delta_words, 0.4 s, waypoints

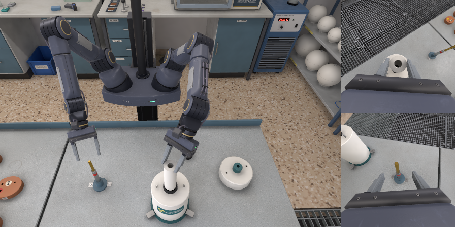R -347 834 546, 24 73 -64, -94 0 -35, 77. L 9 701 422, -37 80 -48, -78 0 62, 47. Base. Camera 1043, 1 72 69, 100 -1 0

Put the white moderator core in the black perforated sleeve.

R right 8 down 22 near 19 close 37 L right 1 down 48 near 1 tipaway 0 close 10 B500500500
